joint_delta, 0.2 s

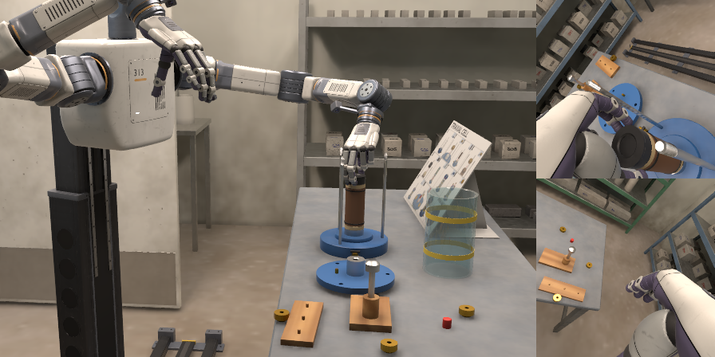R joints 118 76 -85 109 -93 87 -147, 496 -380 450, 0 0 -100, 100 0 0, 96, tips 15 -12 123, 21 106 124, 4 106 125, -13 107 122, -28 104 102. L joints 78 40 -78 69 113 -72 -69, 624 193 190, 5 0 -100, 1 100 0, 55, tips 15 -10 125, 24 -80 126, 6 -80 126, -11 -42 57, -22 -41 52. Torso joints 739. Base. Camera 1198 -1391 577, -45 86 -23, 89 46 0

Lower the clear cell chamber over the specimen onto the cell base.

L500500500501500500500509t500503500i500494500m500493500r501502507l501502506
